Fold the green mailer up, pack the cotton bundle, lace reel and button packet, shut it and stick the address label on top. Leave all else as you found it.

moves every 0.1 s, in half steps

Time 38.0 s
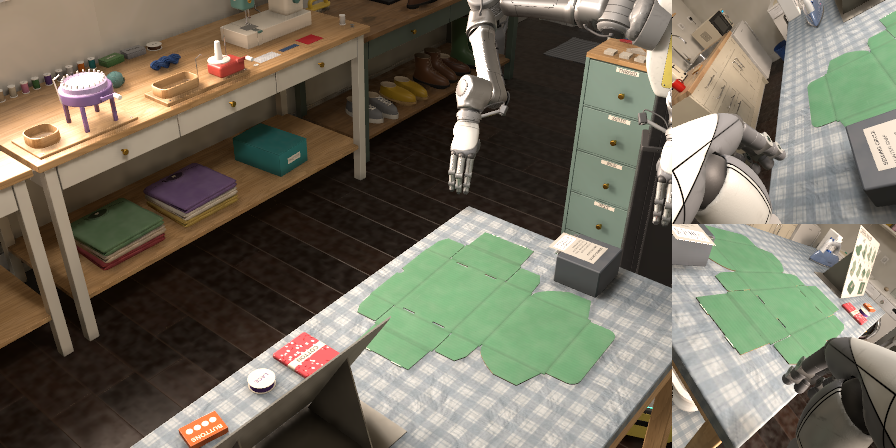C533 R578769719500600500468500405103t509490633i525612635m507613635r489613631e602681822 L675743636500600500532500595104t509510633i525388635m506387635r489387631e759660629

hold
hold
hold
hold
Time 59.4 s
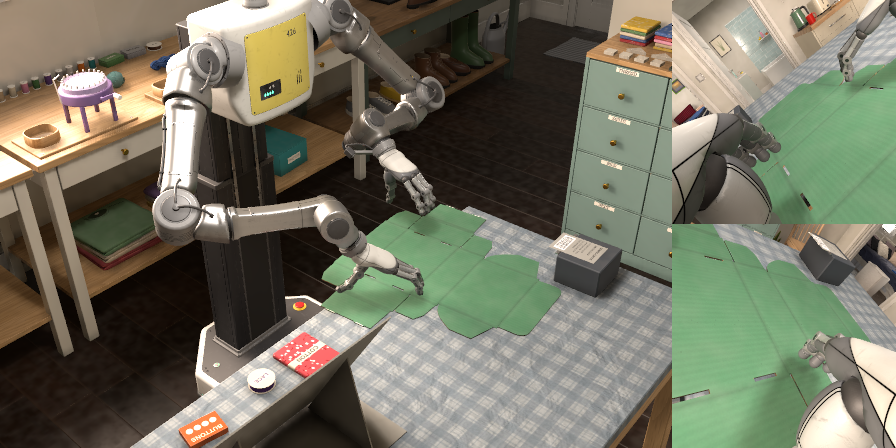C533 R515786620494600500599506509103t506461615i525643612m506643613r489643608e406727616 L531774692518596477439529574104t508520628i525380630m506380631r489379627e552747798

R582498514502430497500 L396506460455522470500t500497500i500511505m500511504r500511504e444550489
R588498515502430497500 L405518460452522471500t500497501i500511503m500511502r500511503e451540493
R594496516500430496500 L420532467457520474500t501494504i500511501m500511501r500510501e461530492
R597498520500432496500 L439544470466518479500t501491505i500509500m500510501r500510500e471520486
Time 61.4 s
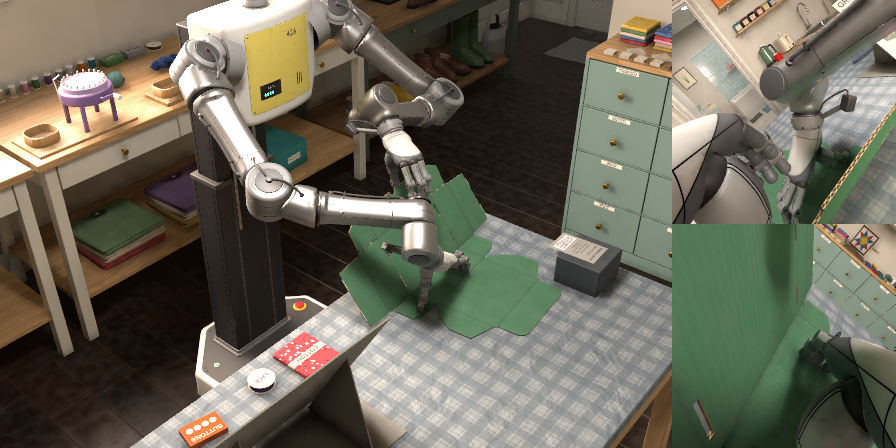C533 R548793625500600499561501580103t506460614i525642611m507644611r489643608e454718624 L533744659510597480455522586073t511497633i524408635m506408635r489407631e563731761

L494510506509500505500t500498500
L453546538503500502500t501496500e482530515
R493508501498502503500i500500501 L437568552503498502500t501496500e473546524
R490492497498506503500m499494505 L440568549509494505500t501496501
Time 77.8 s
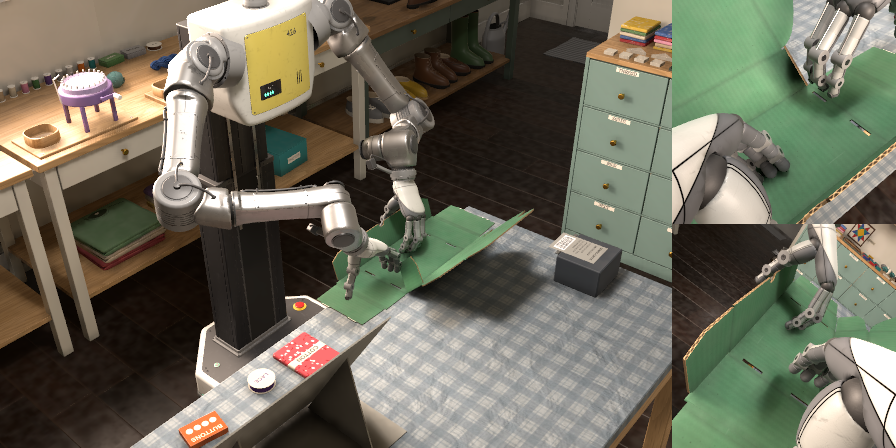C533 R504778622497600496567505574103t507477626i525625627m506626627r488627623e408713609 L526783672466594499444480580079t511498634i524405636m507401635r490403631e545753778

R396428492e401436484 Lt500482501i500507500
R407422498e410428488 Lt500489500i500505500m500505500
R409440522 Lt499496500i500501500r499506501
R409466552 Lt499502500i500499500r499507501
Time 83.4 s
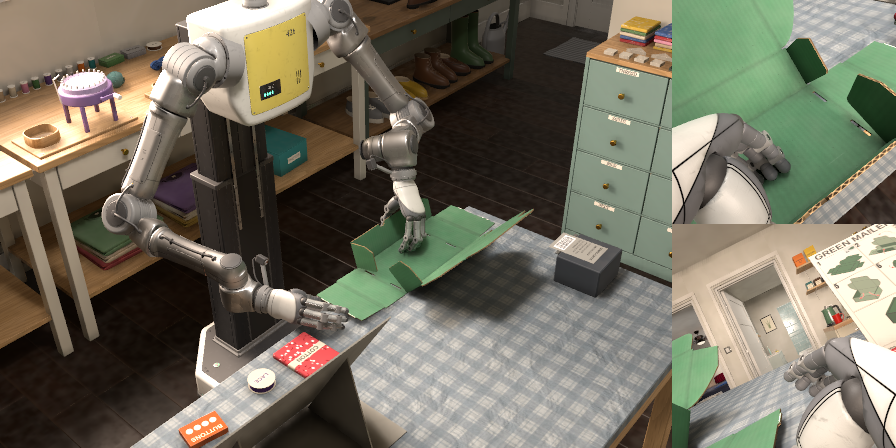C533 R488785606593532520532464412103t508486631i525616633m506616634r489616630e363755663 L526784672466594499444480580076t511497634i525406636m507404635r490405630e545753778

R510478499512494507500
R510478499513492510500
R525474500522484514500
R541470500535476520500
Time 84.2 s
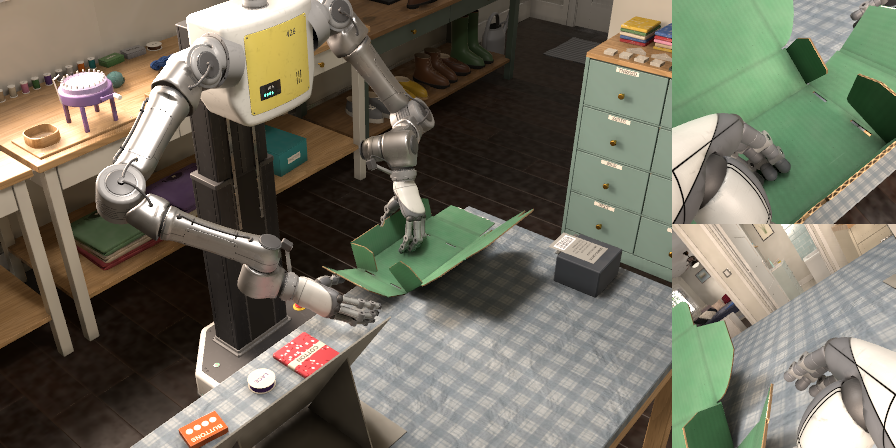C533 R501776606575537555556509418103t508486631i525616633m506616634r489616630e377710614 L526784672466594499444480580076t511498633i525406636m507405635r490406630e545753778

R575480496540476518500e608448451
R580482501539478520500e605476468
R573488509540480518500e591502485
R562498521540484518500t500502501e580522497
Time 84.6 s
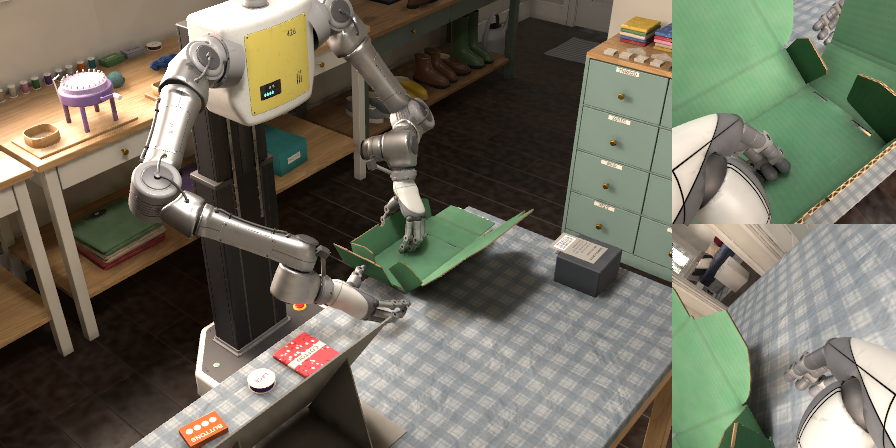C533 R517773608558523578566543438103t508486631i525616633m506616634r489616630e397706607 L526784672466594499444480580076t511498633i525406636m507405635r490406630e545753778

R556502527543488517500e575536505 L499518511503510504500
R556504527546490517500e575548514 L502522513501522503500
R546504528535488508500 L504524514499526502500
R534502529520488497500 L506524515497528501500
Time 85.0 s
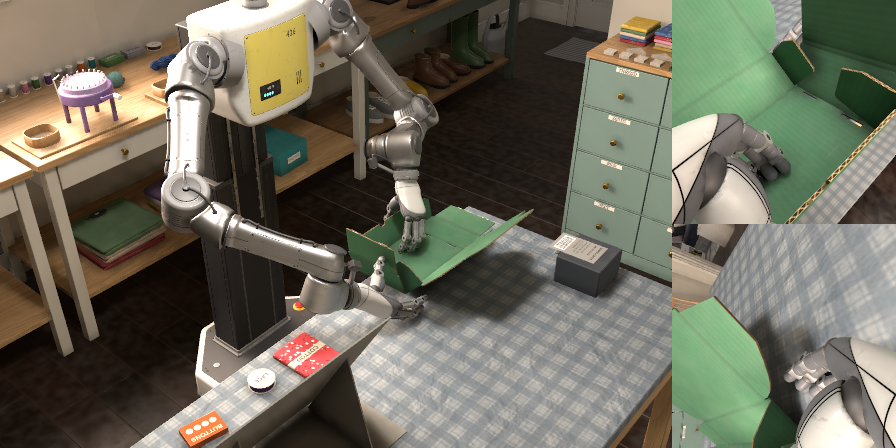C533 R527773613549506587566563458103t508486631i525616633m506616634r489616630e412714610 L526784672468595502454483587076t511498633i525406636m507405634r490408630e548751780

R526500528511490492500t500502500 L507526516498528499500
R523498529509490491500 L507526516500528500500
R507492532499494486500e497540521 L510528515500528500500e528474511
R488488534487502479500e453536517 L511528513500528500500
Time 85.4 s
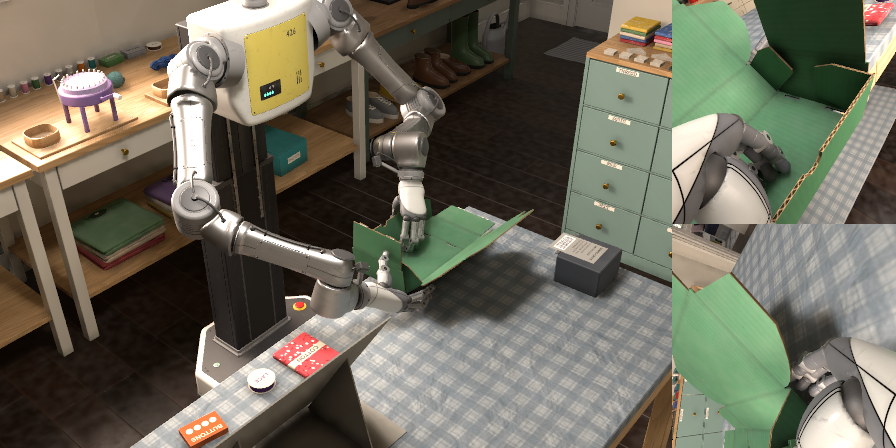C533 R530772619543497590573560467103t509488631i525616633m506616634r489616630e416722613 L528785674473596504473489596076t511497633i525406636m507406634r490412630e553747783

R474482534479504477500e438520509 L507528513503518502500
R472480533476502477500e443506503 L503526511
R476486530480504482500
R480490528486504488500t500499500
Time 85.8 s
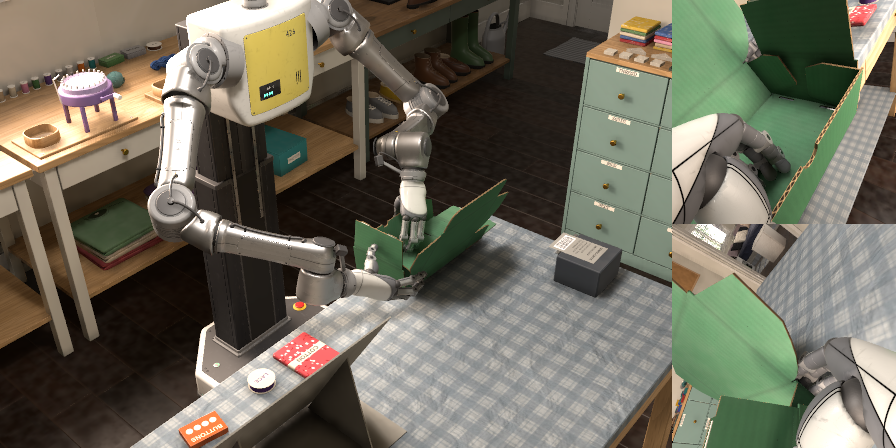C533 R525769625545505589580542457103t509488631i525616633m506616634r489616630e403724614 L529785674476597504480490598075t511497634i525406636m507405633r490413630e555745783

R484492525491504492500
R485492523491504492500t500499500m500499500
R490494517 L501526510506500506500
Rm500498500
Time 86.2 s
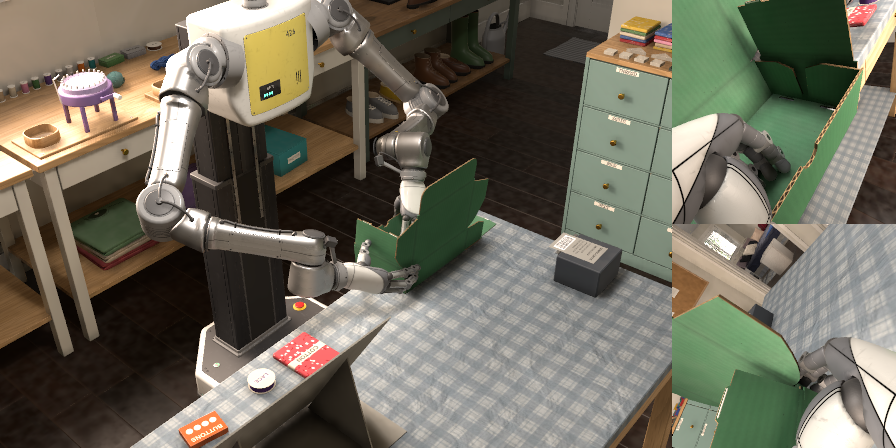C533 R521768629548508587581534452103t508487631i525616633m506617634r488619629e397724615 L529785674476597504480491598075t511497634i525406636m507406633r490413630e555745783

R502498505500500500500t500499500r501497501
R503498504r501496501
hold
hold
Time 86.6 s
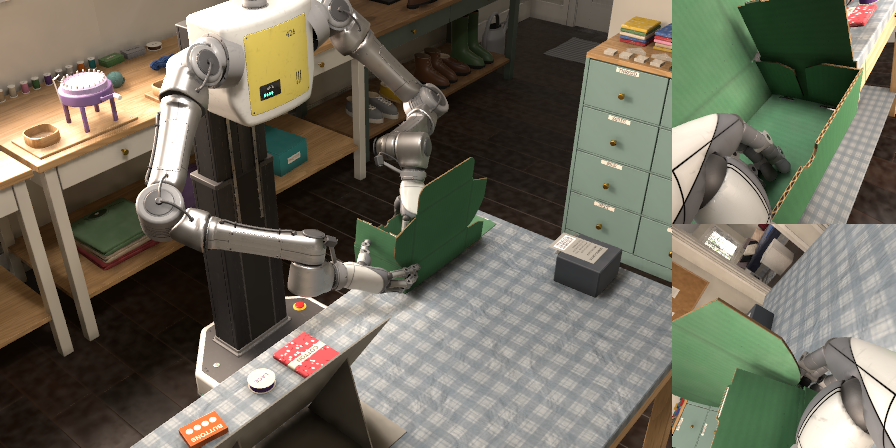C533 R521768629548508587581534452103t508486631i525616633m506616634r489618629e397724615 L529785674476597504480491598075t511497634i525406636m507406633r490413630e555745783

Rr500496501e498518512
Rr500495501e492542527
Rt500501500m501500500e491558541
Rm500501500e494564547
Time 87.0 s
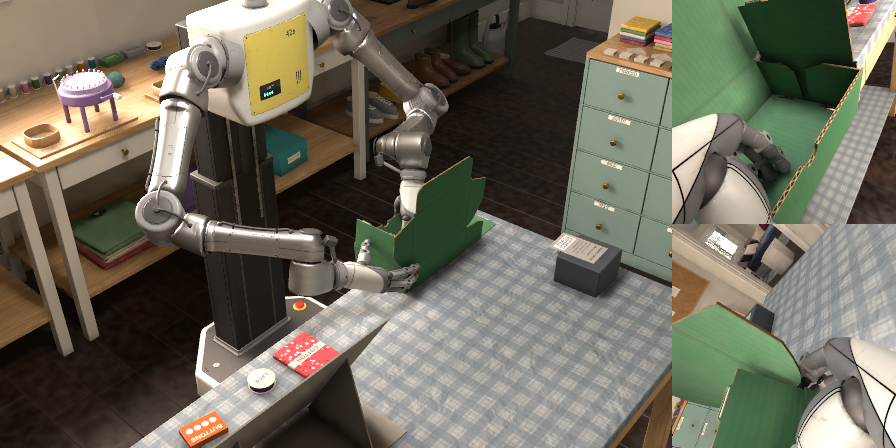C533 R521767629548508588581534453103t508486631i525616633m507616634r488617629e395731620 L529785674476597504480491598075t511497634i525406636m507406633r490413630e555745783

R503500504r501496501e498566552
Re506570559
Re512564557
hold
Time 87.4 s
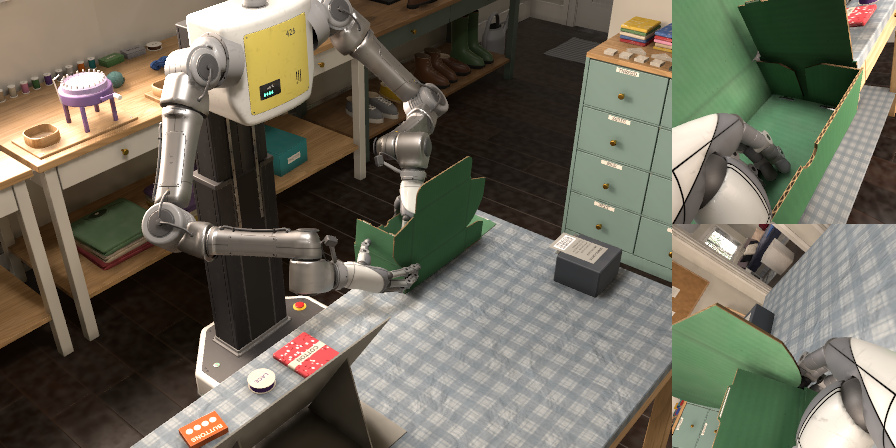C533 R521767629548508587581534452103t508486631i525616633m506616634r489616629e395744631 L529785674476597504480491598075t511497634i525406636m507406633r490413630e555745783

R501500503r500496502
Rt500502500
hold
hold
R505500507497510505500e489502503
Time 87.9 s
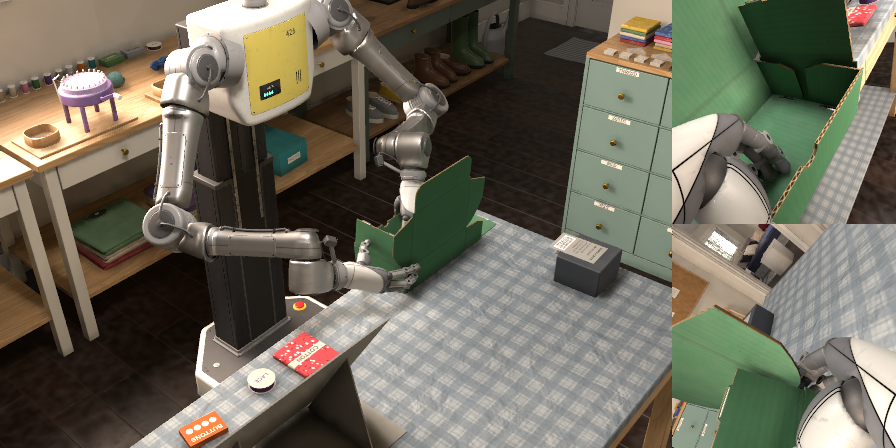C533 R521768629548508587581534452103t508487631i525616633m506616634r489616630e395745632 L529785674476597504480491598075t511497634i525406636m507406633r490413630e555745783

R507502513496518511500
R507500516496522511500
R509500517496522511500r499497500
R509502517493520508500r498498500
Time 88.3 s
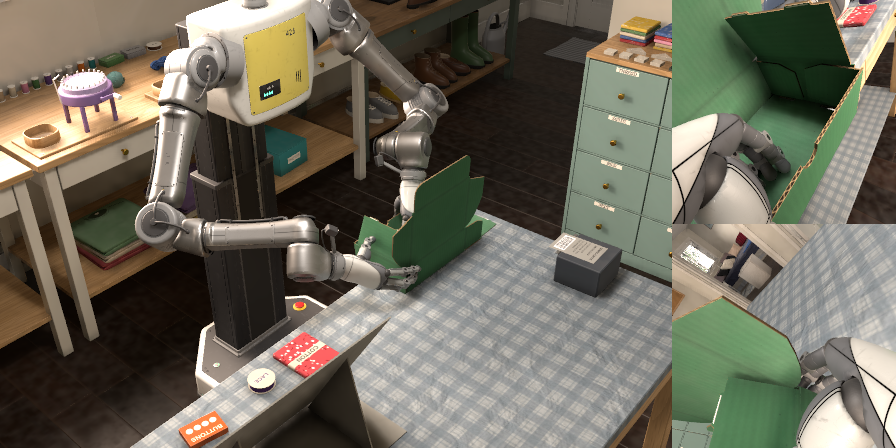C533 R523768631559515579571538440103t509487631i525616633m506616634r490615630e390744632 L529785674476597504480491598075t511497634i525406636m507406633r490413630e555745783

R508504518490516506500
R508506518489516508500t500501501
R507508516489516508500t500501501r497498501
R507514516486516504500t500502501
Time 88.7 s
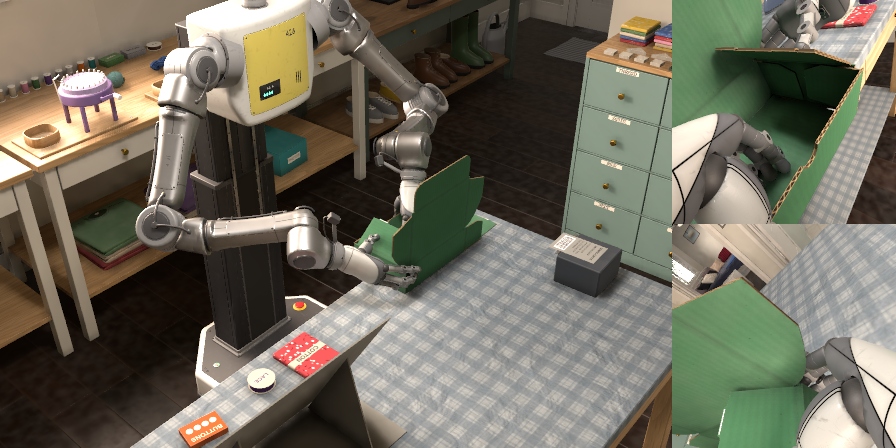C533 R524769633566524571562535430103t508486631i525616633m506616634r490616630e389750638 L529785674476597504480491598075t511497634i525406636m507406633r490413630e555745783

R506518517483514502500
R505518516482512499500
R504516514486508497500
R503512511492504498500
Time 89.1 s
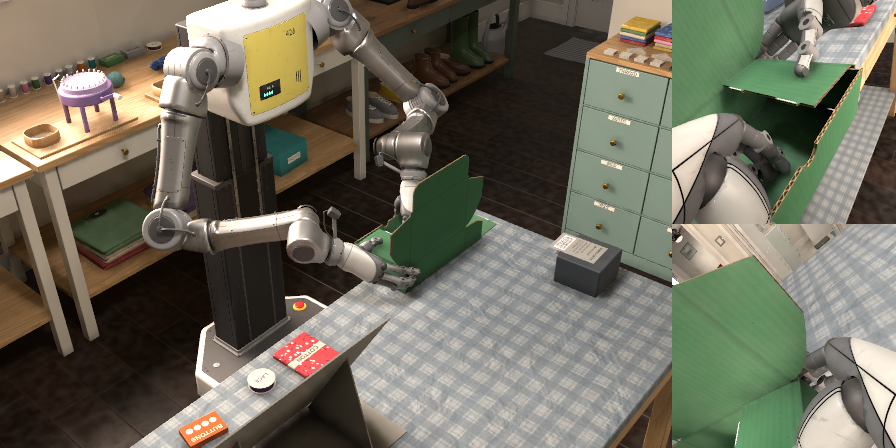C533 R525772634571532563557526422103t508487631i525617633m506616634r488616630e390757648 L529785674476597504480491598075t511497634i525406636m507406633r490413630e555745783

Ri500498501
hold
Rt500501500i500497501r500498500
hold
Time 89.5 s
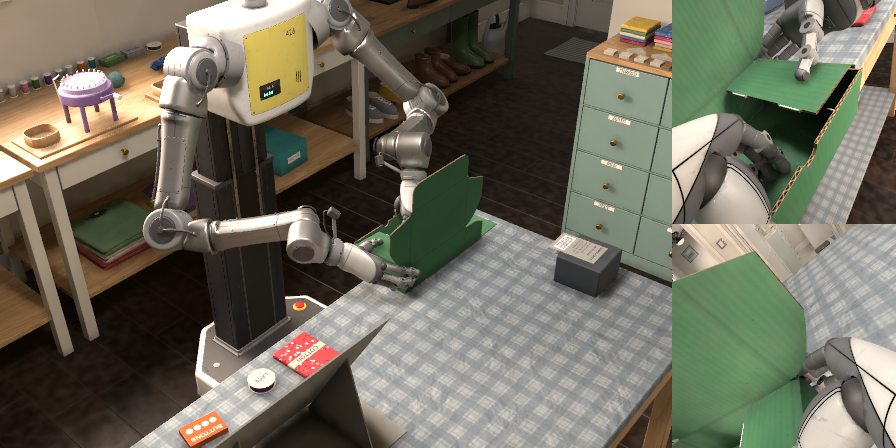C533 R525772635571532563557526422103t508487631i524617633m506616634r488616630e390757649 L529785674475597504480491598075t511497634i525406636m507406633r490413630e555745783

R503504504497504501500i501497501
R500504500494516506500
R495504493490532513500r500499501
R496502486487540518500
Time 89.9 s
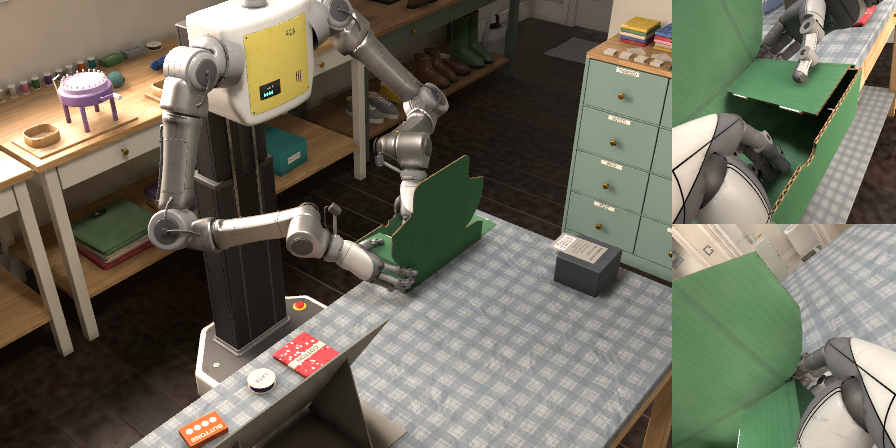C533 R525773633576537554547526416103t508486631i525614634m506616634r488616630e392763658 L529785674475597504480491598075t511497634i525406636m507406633r490413630e555745783

R497500485488542521500t500502501i500499501m500498501r500501500
R492500493491534520500t501505503i500497502m500495502r500502499
R486500504494524519500t501507503i499496502m500493502e525516542
R484500512495520520500t501509503i500495501m500495501
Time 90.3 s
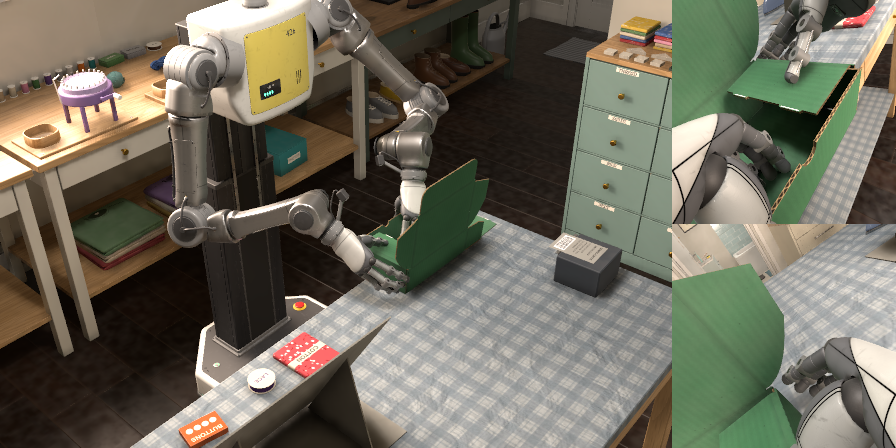C533 R522773631579551533522525406103t508487632i525611635m506612635r488617629e399769671 L529785674475597504481491598075t511497634i525406636m507405633r490412630e555745783

R482500515497520521500i500495500m500495500
R484500516498524524500t501508501i500494500m500493500
R487500515499526527500t501507500i500496498m500491500e536504513
R492500514499522522500t501507500i500497498m500489500e532500500
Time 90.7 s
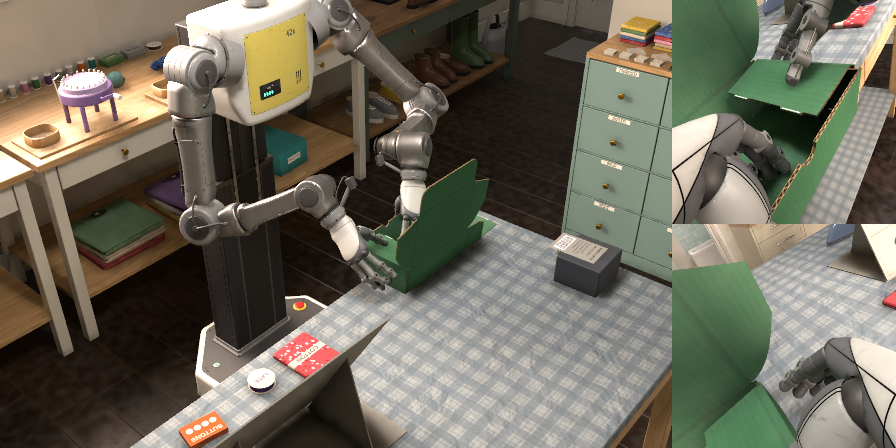C533 R519772634574564519502527404089t510497634i525601637m506604635r488617629e406771677 L529785674475597504481491598075t511497634i525406636m507405633r490413630e555745783

R496500511499520518500t501508500i500496499m500489500e526496490
R499500511500522516500t502510500i500493500m500489500e526494482
R500500512500524516500t502512500i500490500m500489500e530492475
R499500513500528516500t502512500i500489500m500489500e536492472
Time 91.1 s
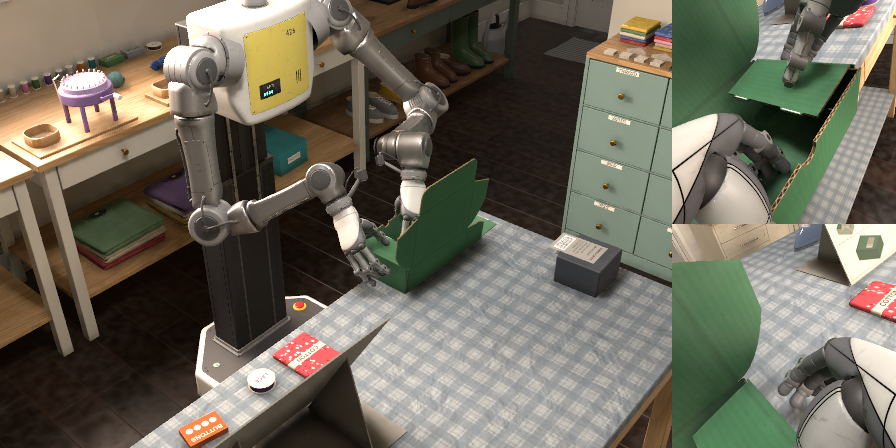C533 R518772635569572510486527405074t511503634i525595636m506591635r488617629e412769674 L529785674475597504481491598075t511497634i525406636m507405633r490413630e555745783

R499502513499532518500t502512501i500489500m500490500e543490469
R498510512497526517500t502512501i500489500m500495500e538492482
R496516511495518518500t502511500i500495500m500495500e528496500
R497520514493514517500i500495500
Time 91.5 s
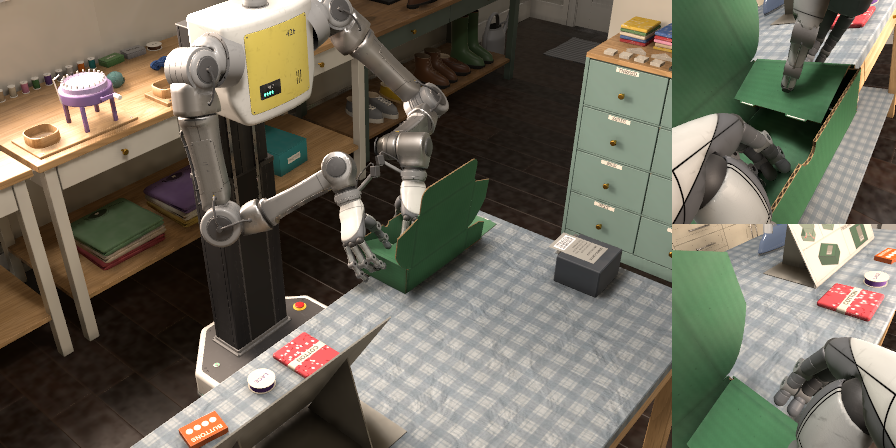C533 R516774638560580495463522410049t513515635i525581636m506580636r488617629e419768671 L529785674475597504481491598075t511497634i525406636m507405633r490413630e555745783

R497518517491514516500t499496500i500494500m500495500
R500520512494512515500t499493500
R502522501499510513500t500503499i500498499m500499499
R504526497500508512500t501512499m500500499r500499500
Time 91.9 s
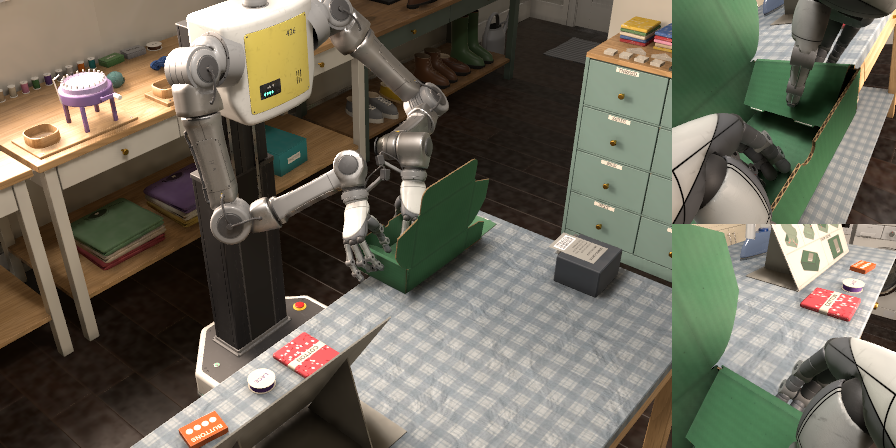C533 R516777640552585488454515412047t512512634i525577636m506576635r488617629e424768673 L529785674475597504481491598075t511497634i525406636m507405633r490413630e555745783

R505526498500510512500t501512499
R505524498500510512500t501508500i500499500
R505520498499508511500t500505500i500496500m500498500 Lr498497501
R501514498t500504500i500495500
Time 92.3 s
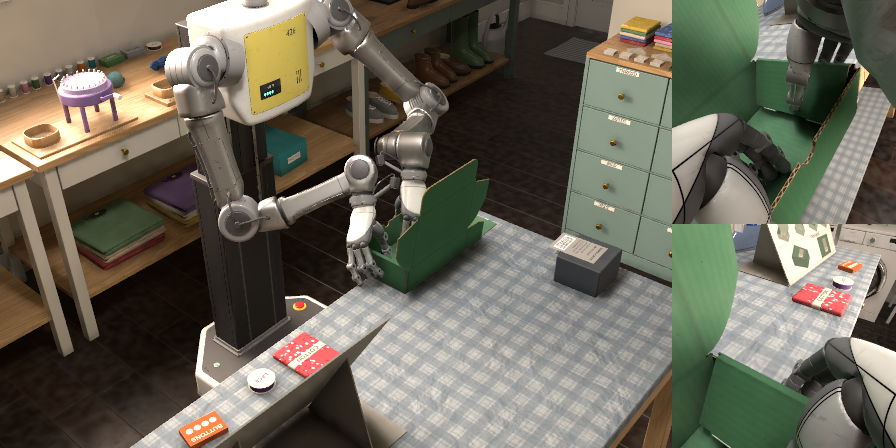C533 R517782639543589484447511416037t514522634i525577635m506575635r488616629e429768675 L529785674475597504481491598075t511496634i525406636m507405633r491413630e555745783

R497508496501502503500t500505499i499494499m500497500
R497506494t500507499i499493499m500497500
R497506494t500509499m500496500
R497504494t500510499i500494499
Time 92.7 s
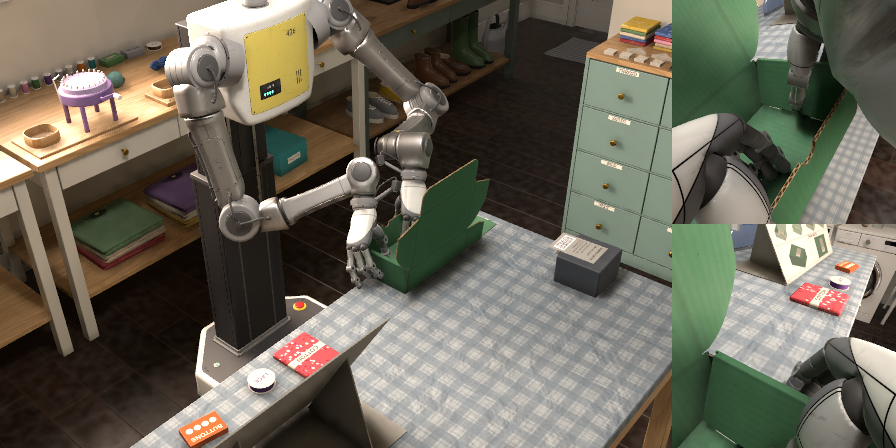C533 R516783638542589484446511417031t514525633i524572635m506572635r488616629e428768675 L529785674475597504481491598075t511496634i525406636m507405633r490413630e555745783

R497504494t499510498i500494499m500497499
R495504493t499511497i500493498m500496499
R495502493t499512497i499493498m500496499r501499500
Rt499512497i499494499e499498490
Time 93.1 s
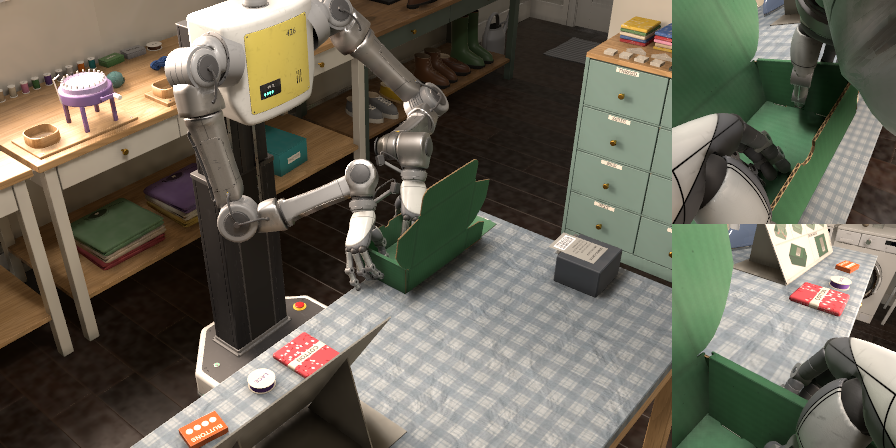C533 R515784637542589484446511417021t515530633i525567634m506568634r488616629e428768674 L529785675475597504481491598075t511496634i525406636m507405633r490413630e555745783

R499496497t499513497m500497500
Rt498513497i500494499m500497500
R499494497t498514496i500493498m500497499
Rt498515495i499491497m500496499
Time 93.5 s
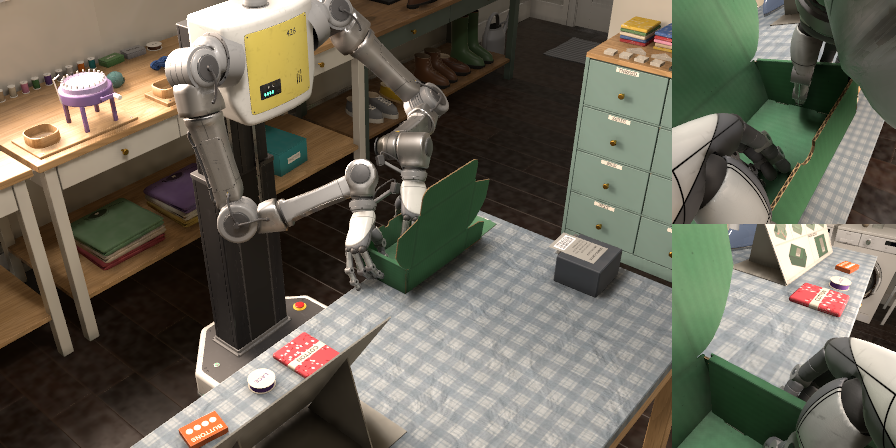C533 R515784637542590484446511417015t516533633i524565634m506564633r489615629e428767673 L529785674475597504481491598075t511496634i525406636m507405633r490413630e555745783

Rt498516495i499491497m500496499
R500496500t498517494i499490497
R500498500t498518494i499490497m500496499
R500506500497500501500t498519493i499489496m500495498r500499501
R500514500496502503500t498520493i499488496
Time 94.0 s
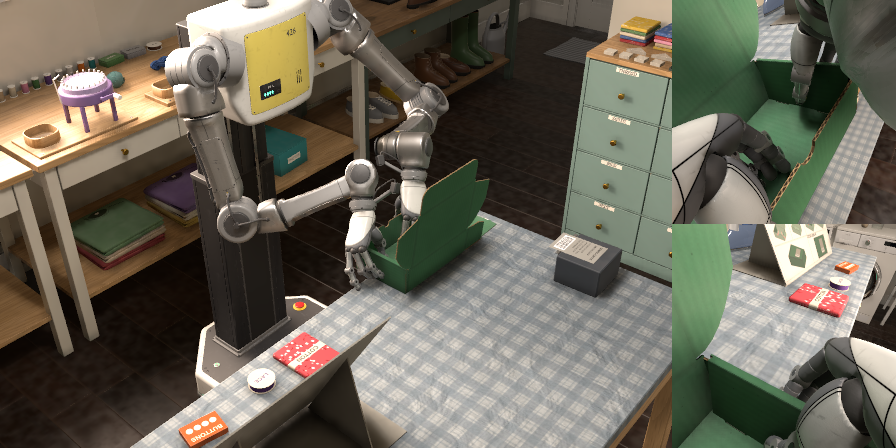C533 R515784637542589484446510417012t516534633i524564634m506562633r489615629e427767674 L529785674475597504481491598075t511496634i525406636m507405633r490413630e555745783

R500514500t498522492m500495498r500498501
Rt497523492i498488496r500497501 Lt500499500i500501500m500500502r498498501
Rt497523491i498487495m500494498 Lt500502500i500494500m500495502r498487501
Rt497524491i498486495r500493502 Lt500499500i500499500m500500502r498492501
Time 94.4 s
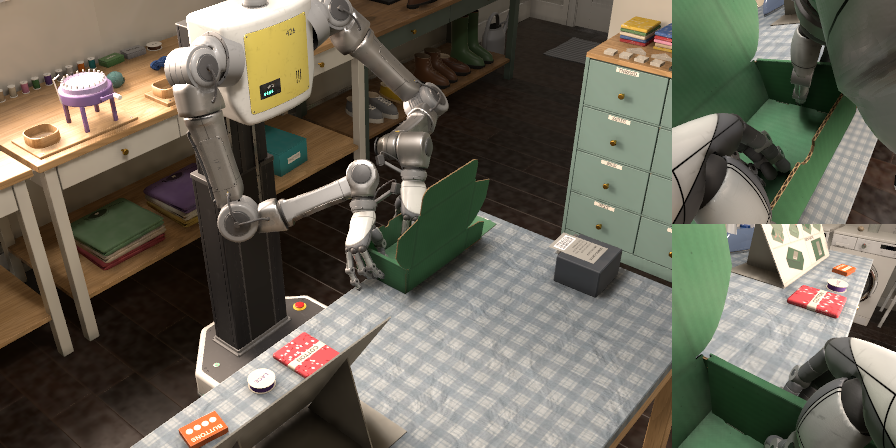C533 R515784637541589482445509417012t516535632i525564634m507562633r489612631e428767674 L529785675475597504481491598077t511497634i525403636m507404633r490411630e555745783

Rt497525491r500493502 Li500502500r498499501
R501502498t497526490i497485494m499493497 Lt500501500i500497499m499495501r498488501
R501494498t497527489r499497500 Lt500503500m499494502r498490500
Rt497527489i497484494m499492497r499498500 Lm499493502r498487500
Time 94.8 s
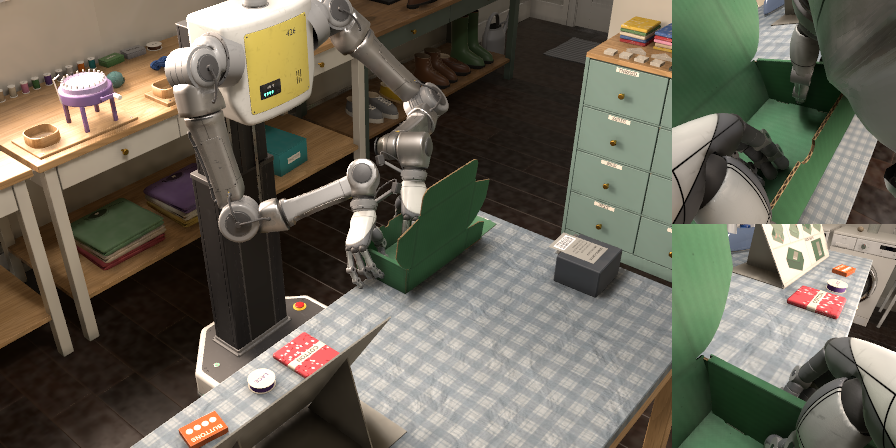C533 R515784637540590482445509417011t516535633i524564634m506562634r489606632e428767674 L529785675475597504481491598079t511498634i525400635m507404634r490409630e555745784

R500496500t497526490r500498500 Li500498500m498492502r497486500
Rt495518494i499489496m500494498 Lm498491502r497486501
R498500499t494516494 L498500499500500500500m498490503r497485501
Rt494516494 Lm498490503r497485501
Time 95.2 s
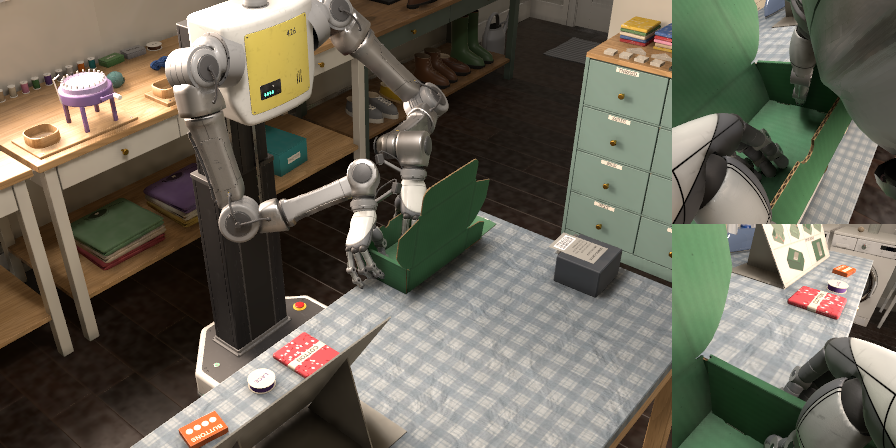C533 R515784637540590482445508417012t516535633i524564635m506562634r489604632e428767674 L529785674476597502481493598085t511499634i525399635m506396636r487395631e555745784

Rt494518494i499488496m500493497 Lm499493501
Rt493518493 Lm500499500r501503500
Rt493519493i499489496 Lm500500499r502506500
Rt493520493i498488496m500493497 Lm500501500
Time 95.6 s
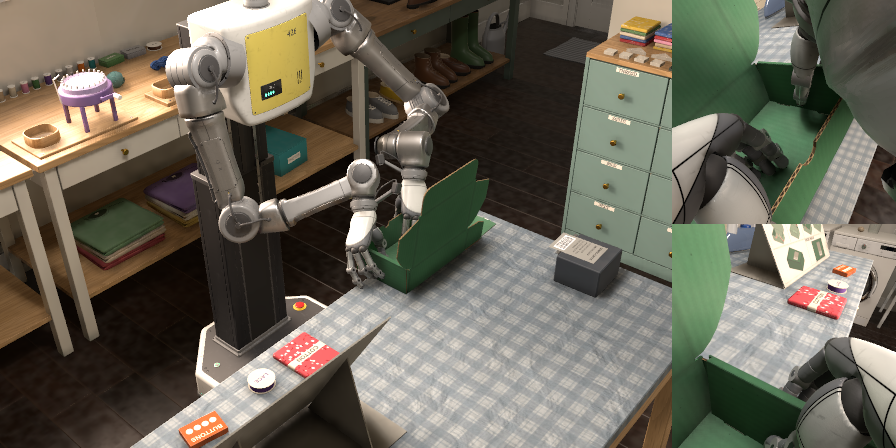C533 R515784637540590482445509417012t516535633i525563635m507562634r489604632e428767674 L529785674475597503481492598085t510499634i525399635m506396635r488397631e555745784

R499506502t494525491i498486495m499491496r500499500 L497518505505498503500m500502500r501503500
R499514502t494528489i498484494r500498500 L495532509511498504500
R499516502t494528488m499490495 L494538510513498505500m500502501
Rt494527488r500498500 Lm500503502r500502501
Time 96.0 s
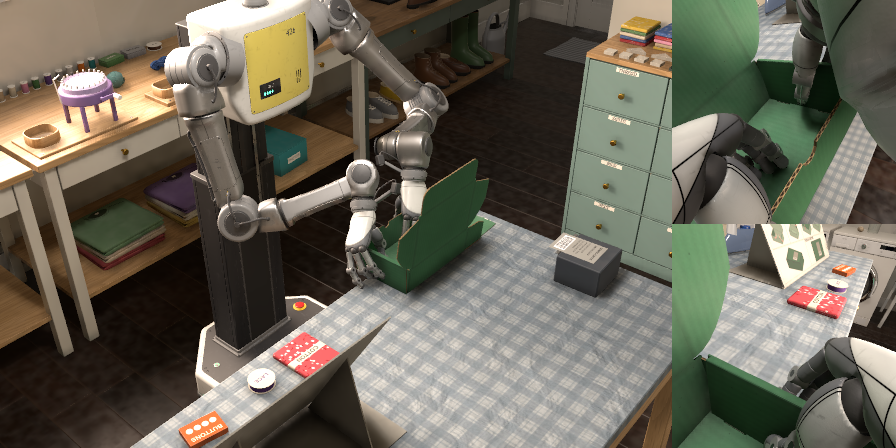C533 R515784637541589482445508417011t516535633i526563635m506561634r490603632e428767674 L529785674475597504480491598085t510499634i525399635m507396634r489397630e555745783

R500516500t494527488 L495536509510500506500t500499500m499505502
Rt493525490r499497500 Lr499503502
Rt492520492i496484494m500490496r498495500 Lm499505503
R501510503t491520492 L494526510m499506503
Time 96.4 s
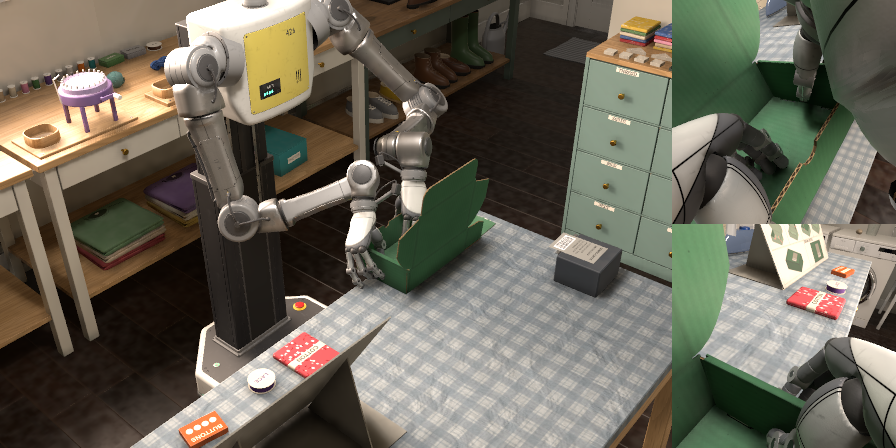C533 R515784636540590481444507417004t517540631i526561635m506560633r490601632e428767674 L529785674476597503480492598084t511499634i525399635m507397634r490398631e555745783

R501506503t491520492i496485494r499495500 L494512510m498506503r498503502
R506504506t491521491r500495500 L499504513t500500501
R513500514t491522491 L505500519m499508502
R521500523t491522490i497485493m499490495r500496500 L517500528m499509501
